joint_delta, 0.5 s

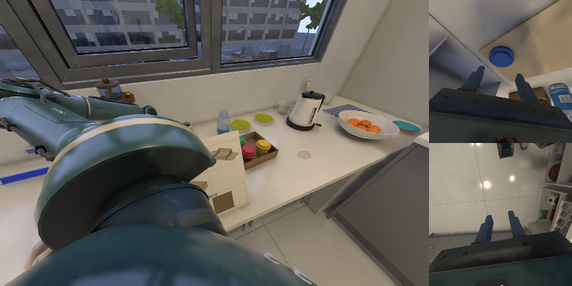R joints 97 59 -95 123 93 -89 63, 378 -228 206, 1 0 -100, 0 100 0, 34. L joints 76 128 -108 100 123 -60 -98, 144 567 99, 26 -33 -91, 79 61 1, 68. Torso joints 375. Base. Head 60 40. Camera 71 74 563, 38 66 -64, 87 -50 0

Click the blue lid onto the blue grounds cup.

L527445401505486598511500 B500500500
